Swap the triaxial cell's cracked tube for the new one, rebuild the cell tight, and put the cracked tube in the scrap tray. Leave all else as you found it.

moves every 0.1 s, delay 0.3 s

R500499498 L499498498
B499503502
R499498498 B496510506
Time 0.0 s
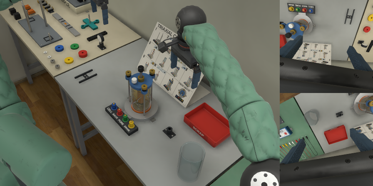C545 R540667437500600500451500587110e565632314 L458667536500600500451500587110e343634488

B493519512
R495498501 B490527518
B486535524
B484541527
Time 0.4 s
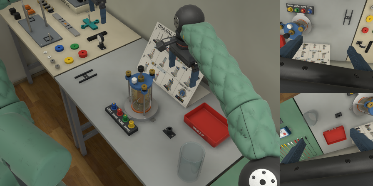C545 R537667440500600500450500587110e564632317 L454667538499600500450500586110e340634489

B483544529
B483544530
B483543529
B485539526
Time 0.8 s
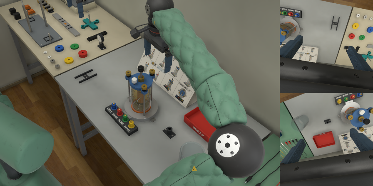C545 R514667460500600500444500583110e552632337 L425668552500600500444500583110e318635493

B487534523
L501498498 B490526518
B493518512
B497508506
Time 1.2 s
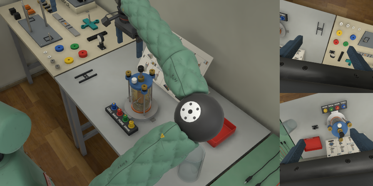C545 R489667479500600500437500578110e537632359 L393667563500600500437500578110e290634496

hold
hold
hold
hold
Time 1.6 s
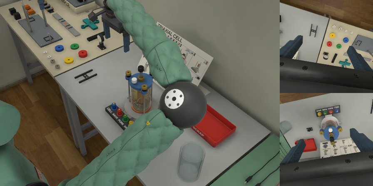C545 R480667485500600500435500576110e530633369 L381667567500600500435500576110e278634497

hold
hold
hold
hold
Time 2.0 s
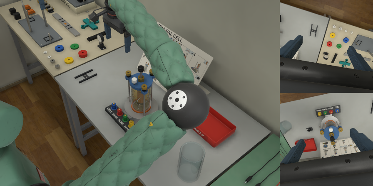C545 R480667485500600500435500576110e529632370 L381667567500600500435500576110e277634497

R503502498500510500460 L499505496500505500460
R503506499500521500460 L496514495500510500460
R504510501500533500460e493492500 L492526493500517500460
R508513501500543500466e490487497 L491535490500524500460
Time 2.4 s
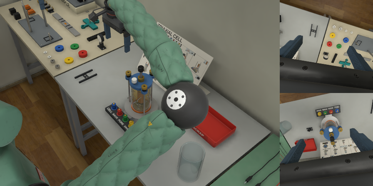C545 R481667485500600500436500577110e529632370 L381667567500600500435500576110e277634497

R510514500500549499500e489486496 L490541488500529500468
R511515499501551499500e489487497 L490545486500531500500
R511515500501552500500e487486498 L490546486500532500500
R511515500501552500500e485486500 L491545486500532500500e485539509
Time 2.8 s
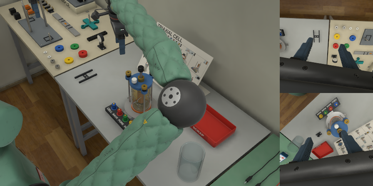C545 R483672486500600499484501599066e527628367 L378680564500600500460500592053e271645501

R511515500500551500500e484486502 L491545487500531500500e487523499
R511515499500551500500e482485504 L490545486500531500500e487524498
R511515499500551500500e480485506 L490545486500531500500e487526500
R510515501500551499500e479485507 L489545487500531500500e489520497
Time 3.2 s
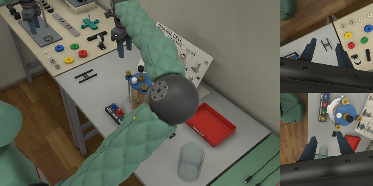C545 R488680487500600500558500581048e521621364 L374701559500600500507500600048e262666506

R510515501500551499500e477486509 L489545488500532500500e490513494
R510515501501552499500e475486510 L490545488500532500500e491511494
R511515500501552499500e474486511 L491542488501530500500e492514497
R511515500500551500500e473486514 L492537488501526500500e494511498
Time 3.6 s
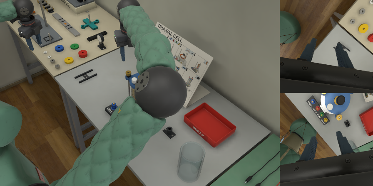C545 R493687487500600499598500518048e513613363 L369722554500600499551500586048e255675503

R510515500500551500500e471487516 L494527491500519500500
R510516500500551499500e469489518 L497517494500513500500
R511516500500552499500e467490520 L506506495500511500500
R511515501501551500500e467491522 L516496495500510500500
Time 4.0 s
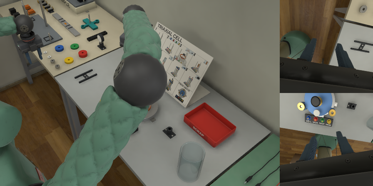C545 R497694488500600499583500445048e502606365 L365740549500600500582500557048e250678499

R511515501501551500500e470494523 L528490494500514500500
R510514500500548499500e487502519 L537488492500518500500
R509513500500544499500e506509514 L540488492500519500500
R508512500500538500500e521513509 L538488492500518500500
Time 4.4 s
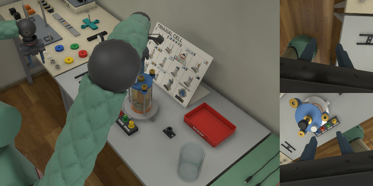C545 R501701489500600500530500404048e488600370 L368742548500600500590500545048e251681501

R507510498500533500500e525515507 L536488492500517500500
R505506498500525500500e521514506 L535488491500517500500
R503504499500518500500e517512507 L533489492501517500500e549563538
R501502499501514500500e514510507 L531489493501516500500e551552533
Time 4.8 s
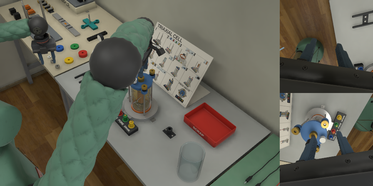C545 R506708490500600500460500408048e488602373 L386737545500600499599500516048e262699518

L530490493500515500500e550542528
R500499498500502500500 L529491492500514500500e542524522
L527491493500513500500e533506517
L528489493500514500500e532497516
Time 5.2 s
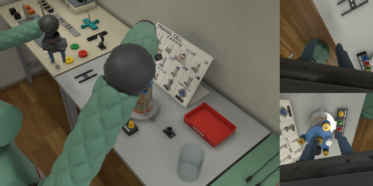C545 R507710490500600500437500422048e496605372 L400733542500600500600500491048e282724534

L531489493500515500500e534494516
L534489493500516500500e536492516
L538488492500519499500e539492516
L544486490500522499500e546489516
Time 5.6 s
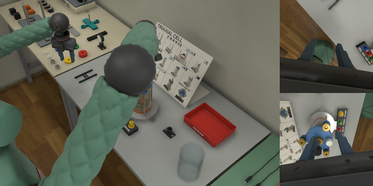C545 R507710490500600500437500422048e496605372 L413730539500600500595500470048e298729542

L549484490500524500500e552488516
L550485489500524500500e552489514
Re502508508 L549486489500524499500e550485511
Re502505508 L550484490500525499500e546474508
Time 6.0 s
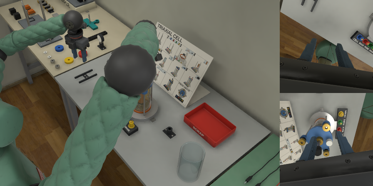C545 R507710490500600499437500422048e496606372 L428726536500600500585500447048e316724548

Re503504509 L547484490500523499500e540466505
L544485490501522499500e536463502
L536487492501518499500e528467500
L526490494500513499500e519475499
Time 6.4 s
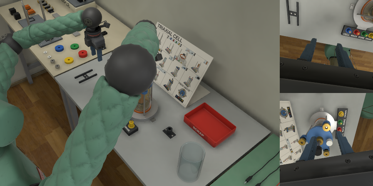C545 R507710490500600500437500422048e495605372 L452719532499600499556500417048e337715553

L515494496500507499500e511485499
L506497498500503500500e508493499
hold
hold
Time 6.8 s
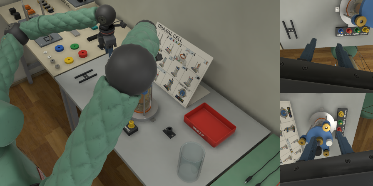C545 R507710490500600500437500422048e495605372 L466715529500600500534500406048e349700553

hold
hold
hold
R499498497 L499497497
hold
